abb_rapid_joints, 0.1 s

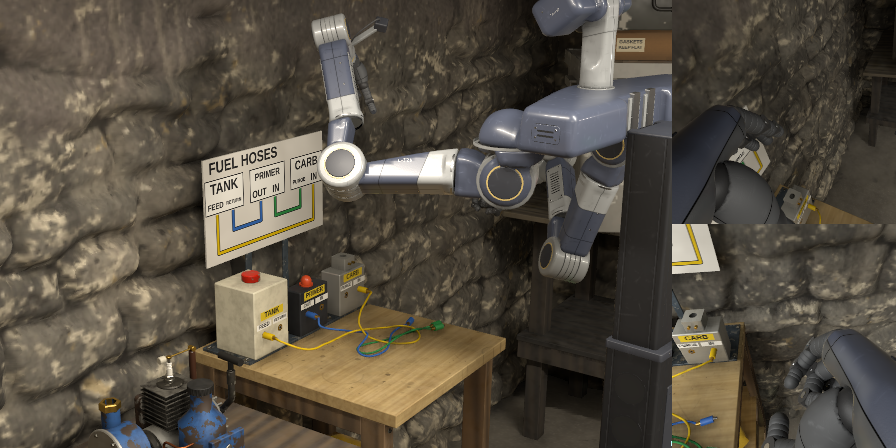R joints -4 23 47 112 30 -103 -2, 466 -260 264, 15 59 -80, 97 -26 0, 13, tips 18 27 106, 18 67 108, 6 44 74, -10 40 66, -21 39 59. L joints 28 92 -35 71 90 -92 14, 538 90 582, -13 -44 -89, -78 59 -18, 96, tips 15 12 123, 21 -106 124, 4 -106 125, -13 -107 122, -28 -104 102. Torso joints 739. Base. Camera -847 1670 907, 66 -70 -28, -73 -68 0
T_ROB_R: MoveAbsJ [-4.4,22.5,46.8,111.6,30.4,-102.8,-1.7], vmax, fine, tool0;
T_ROB_R: g_MoveTo 13.0;
T_ROB_R: Set_thumb [17.5,27.2,106.1];
T_ROB_R: Set_index [17.6,66.7,107.9];
T_ROB_R: Set_middle [6.5,43.7,74.2];
T_ROB_R: Set_ring [-9.7,40.4,66.1];
T_ROB_R: Set_little [-21.0,39.2,59.4];
T_ROB_L: MoveAbsJ [27.6,92.0,-35.3,70.9,90.4,-92.3,14.2], vmax, fine, tool0;
T_ROB_L: g_MoveTo 96.0;
T_ROB_L: Set_thumb [15.0,12.0,123.1];
T_ROB_L: Set_index [21.1,-105.7,124.2];
T_ROB_L: Set_middle [4.0,-106.2,125.3];
T_ROB_L: Set_ring [-12.6,-106.9,121.5];
T_ROB_L: Set_little [-28.2,-104.4,102.2];
Set_torso [738.6];
Set_base [0.0,0.0,0.0];

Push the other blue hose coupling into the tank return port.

T_ROB_R: MoveAbsJ [-4.3,22.3,47.0,112.0,30.7,-103.0,-1.5], vmax, fine, tool0;
T_ROB_R: g_MoveTo 13.1;
T_ROB_R: Set_index [17.6,66.6,108.0];
T_ROB_R: Set_middle [6.5,43.8,73.6];
T_ROB_R: Set_ring [-9.7,40.4,66.6];
T_ROB_R: Set_little [-20.8,39.2,59.6];
T_ROB_L: MoveAbsJ [27.7,92.1,-35.2,71.5,90.5,-92.5,14.4], vmax, fine, tool0;
T_ROB_L: Set_thumb [15.0,11.9,123.1];
Set_base [7.0,-32.4,-5.8];
